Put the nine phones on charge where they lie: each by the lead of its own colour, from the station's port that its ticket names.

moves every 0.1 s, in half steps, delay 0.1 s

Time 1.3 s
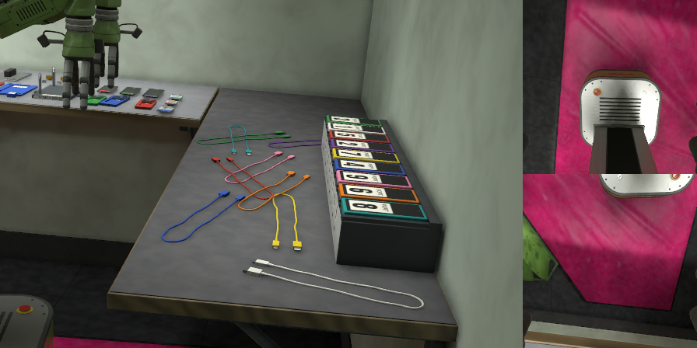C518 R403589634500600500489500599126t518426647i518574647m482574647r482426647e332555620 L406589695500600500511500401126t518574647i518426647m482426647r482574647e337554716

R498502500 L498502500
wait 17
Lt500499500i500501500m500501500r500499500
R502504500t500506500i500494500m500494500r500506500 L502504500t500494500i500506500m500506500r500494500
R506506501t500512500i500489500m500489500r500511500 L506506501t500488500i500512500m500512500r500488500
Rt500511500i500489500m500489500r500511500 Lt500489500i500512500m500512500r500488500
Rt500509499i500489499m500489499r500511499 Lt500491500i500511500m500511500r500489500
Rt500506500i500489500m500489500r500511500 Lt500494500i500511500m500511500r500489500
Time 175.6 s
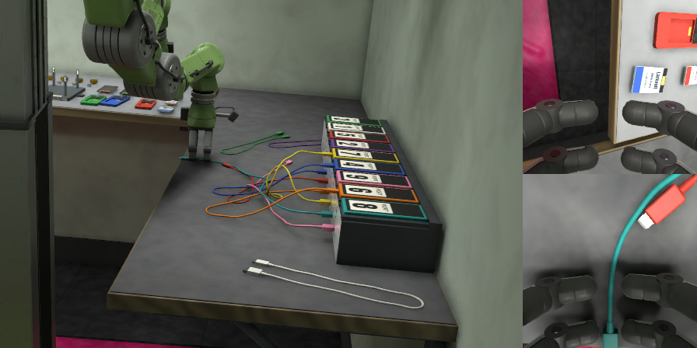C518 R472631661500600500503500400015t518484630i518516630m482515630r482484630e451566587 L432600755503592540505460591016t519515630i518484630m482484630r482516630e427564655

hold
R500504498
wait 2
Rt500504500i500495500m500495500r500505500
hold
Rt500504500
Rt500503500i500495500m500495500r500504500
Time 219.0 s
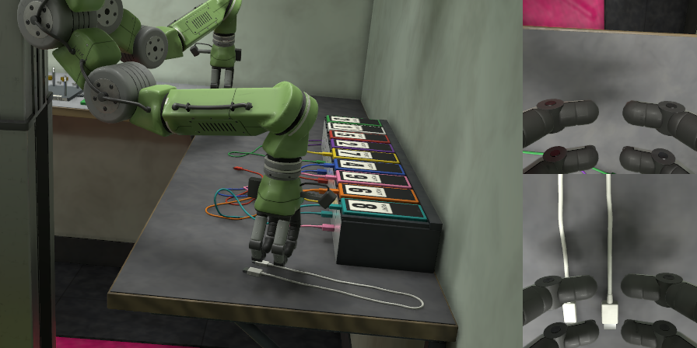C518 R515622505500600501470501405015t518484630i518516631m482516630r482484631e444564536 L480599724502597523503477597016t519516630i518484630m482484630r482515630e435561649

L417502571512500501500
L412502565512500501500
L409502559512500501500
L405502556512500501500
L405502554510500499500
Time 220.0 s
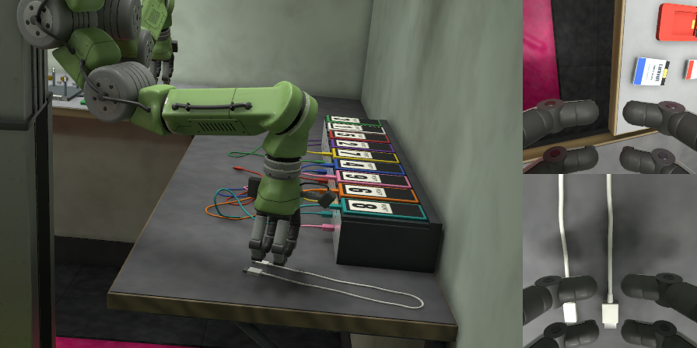C518 R515622505500600501470501405015t518484630i518516631m482516630r482484631e444564536 L434599755503592540503460592016t519516630i518484630m482484630r482515630e427564656

hold
hold
hold
L500502498
R498504500
R500514498
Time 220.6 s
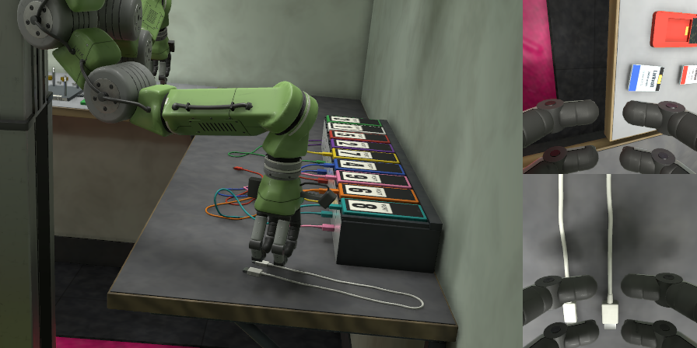C518 R515622505500600501470501405015t518484630i518516631m482516630r482484631e444564536 L433599755503591541503459591016t519516630i518484630m482484630r482515630e427564656

R504526496500502500500
R503534494
R502536496500502498500
R502530498
R500524498
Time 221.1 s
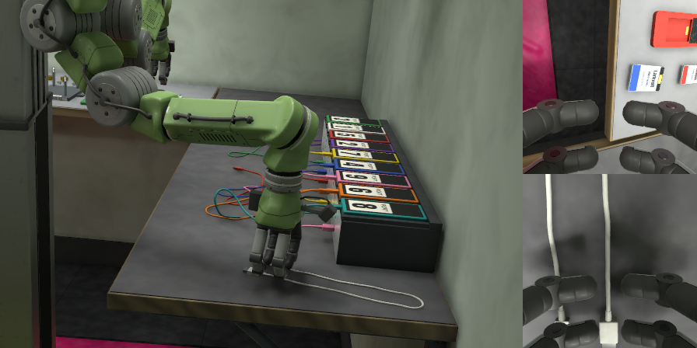C518 R515629504500600501469501405015t518484630i518516631m482516630r482484631e445567536 L433599755503591541503459591016t519516630i518484630m482484630r482515630e427564656

R498516498
R498510498
hold
R498506500r500501500
hold
hold
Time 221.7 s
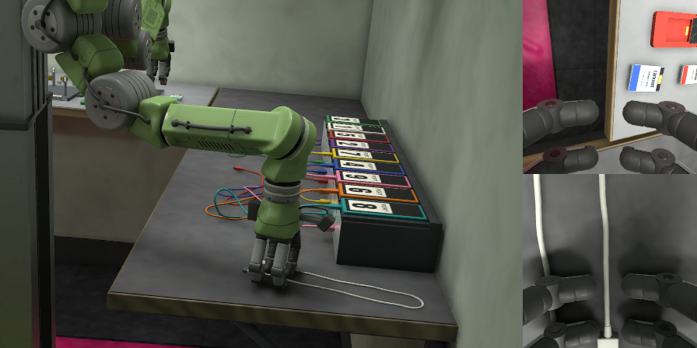C518 R516632504501600500468501405015t518484630i518516631m482516630r482484630e445568536 L433599755503591541503459591016t519516630i518484630m482484630r482515630e427564656

Rt500505500i500495500m500495500r500505500
hold
Ri500495500r500505500
Rt500503500i500495500m500495500r500505500
Rt500503500i500495500r500505500
Rt500503500i500495500m500496500r500505500
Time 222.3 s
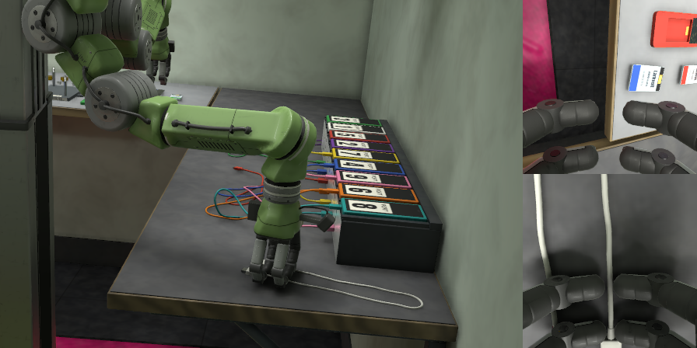C518 R516632504501600500468501405004t518490631i518510630m482510630r482490630e445568536 L433599755503591541503459591016t519516630i518484630m482484630r482515630e427564656

Rt500504500i500495500m500496500r500502500
Rt500504500i500495500m500501500r500499500
Rt500504500i500495500m500501500
Rt500501499i500497498m500498499r500503499
Rt500504497i500493496m500493497r500507497
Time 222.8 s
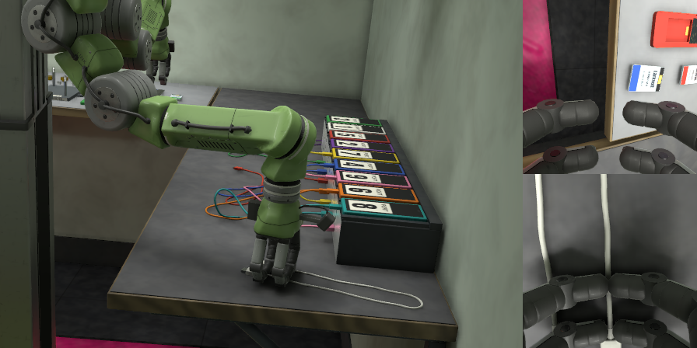C518 R516632504501600500468501405000t518492632i518507632m482509631r482490631e445568536 L433599756503591541503459591016t519516630i518484630m482484630r482515630e427564656

R500508498500500502500i500493495
hold
R498506500
hold
R498504500
R498500498
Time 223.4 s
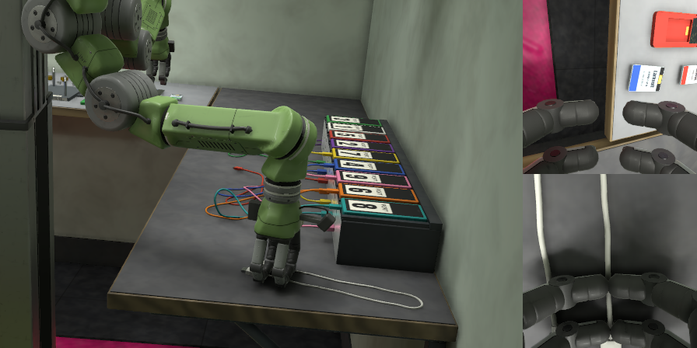C518 R516632504501600500468500405000t518492631i518507631m482508630r482492630e445568536 L433599755503591541503459591016t519516630i518484630m482484630r482515630e427564656

R498494498
R500486500
R500480500
R500478498
R498480498
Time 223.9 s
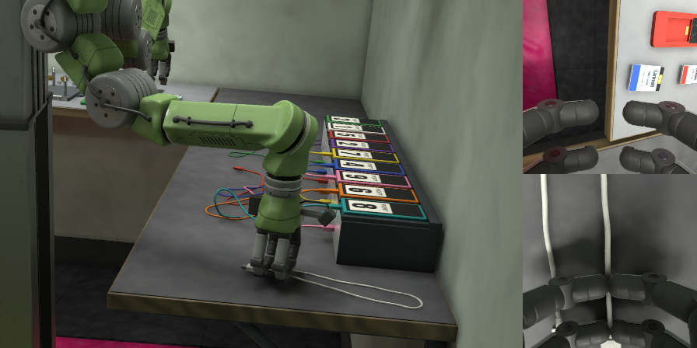C518 R516629504501600500468500405000t518492631i518507631m482508630r482492631e445567536 L433599755503591541503459591016t519516630i518484630m482484630r482515630e427564656

R498486500
R498494500
hold
R500502498
hold
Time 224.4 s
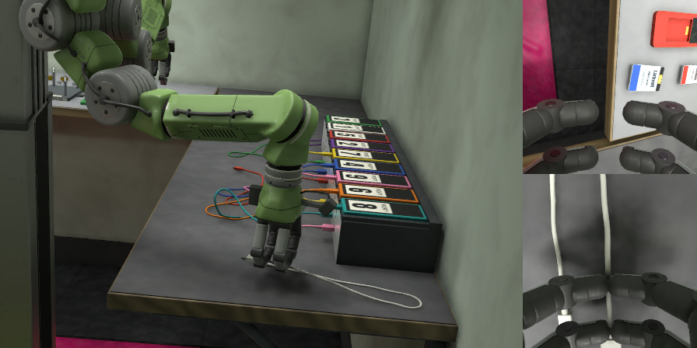C518 R515625504500600500468500405000t518492631i518507631m482508630r482492631e445566536 L433599755503591541503459591016t519516630i518484630m482484630r482515630e427564656

R502492500500502500500
R504474502500506500500
R509454505500510500500
R513436511500514500500
R516424521500520500500
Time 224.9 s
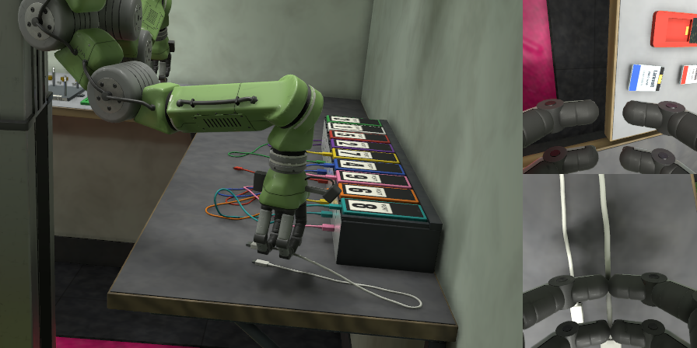C518 R517618505501600500463500407000t518492631i518507631m482508630r482492631e446564535 L433599755503591541503459591016t519516630i518484630m482484630r482515630e427564656

R519422534500526502500
R521430550502530502500e524480500
R521446566502534502500e514496501 Le500492500
R518464581500538500500
R513480593500540500500e505490514 Le500496500
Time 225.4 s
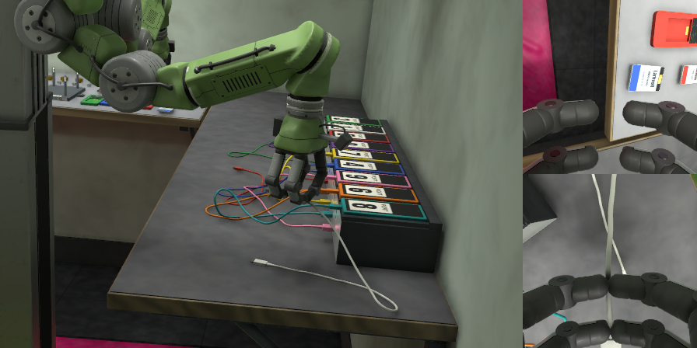C518 R523599519500600500439500421000t518492631i518506631m482508630r482492631e450559536 L433599755503591541503459591016t519516630i518484630m482484630r482515630e427564656

R506492600502542500500e504496516
R500498604502544500500e502502516
R490502603502544500500
R478502601502542500500
R467502598502538500500e485502512
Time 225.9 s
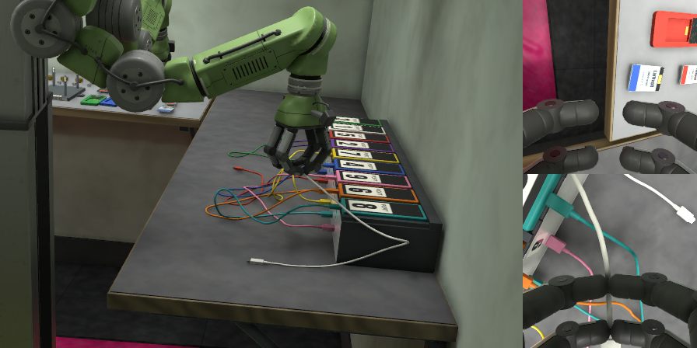C518 R523597547500600499413500451000t518492631i518507631m482508630r482492631e451560540 L433599756503591541503459591016t519516630i518484630m482484630r482515630e427564656

R459502596502536502500e483498510
R455502595502534502500e485496510
R457504593502532500500e489496509
R463502596502530500500e501496514
R474502599502524500500e514496521
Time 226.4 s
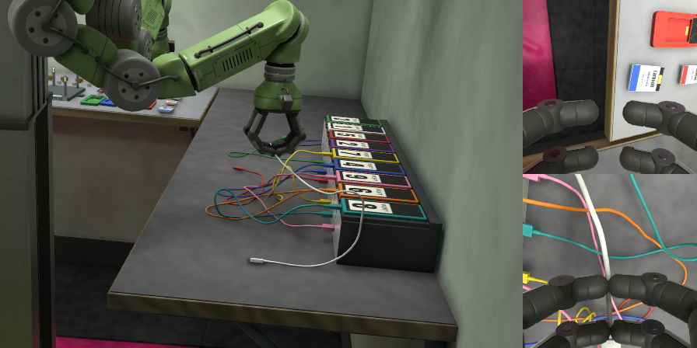C518 R513597574500600499402500482000t518492631i518507631m482508630r482492631e446560543 L433599756503591541503459591016t519516630i518484630m482484630r482515630e427564656

R486502602502520500500e527492531
R498502603502516502500e534484541 Le500500502
R504500604502514502500e539480550
R506498606504512500500e540486558
R506498606504512500500e540492560 Le500494500
